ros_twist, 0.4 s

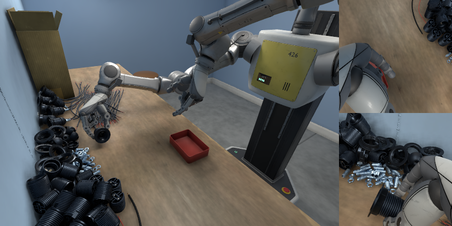R 858 -186 38, -5 46 -88, 100 10 -1, 18, tips 15 26 134, 16 71 135, 7 49 67, -11 47 60. L 623 -64 172, 49 -56 -66, -18 -81 55, 51, tips 11 -5 134, 16 -97 135, 7 -47 80, -11 -43 71. Camera 934 392 455, -47 -72 -51, -85 53 4

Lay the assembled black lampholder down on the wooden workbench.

right_twist: {linear: {x: 0.002, y: 0.003, z: -0.027}, angular: {x: -0.12, y: -0.03, z: 0.07}}
right_gripper: {position: 0.003}
right_thumb: {thumb_x: 0.000, thumb_y: 0.000, thumb_z: 0.000}
right_index: {index_x: 0.000, index_y: 0.000, index_z: 0.000}
right_middle: {middle_x: 0.000, middle_y: 0.000, middle_z: 0.000}
right_ring: {ring_x: 0.000, ring_y: 0.000, ring_z: 0.000}
left_twist: {linear: {x: 0.000, y: 0.000, z: 0.000}, angular: {x: 0.00, y: 0.00, z: 0.00}}
left_gripper: {position: 0.051}
left_thumb: {thumb_x: 0.000, thumb_y: 0.000, thumb_z: 0.000}
left_index: {index_x: 0.000, index_y: 0.000, index_z: 0.000}
left_middle: {middle_x: 0.000, middle_y: 0.000, middle_z: 0.000}
left_ring: {ring_x: 0.000, ring_y: 0.000, ring_z: 0.000}
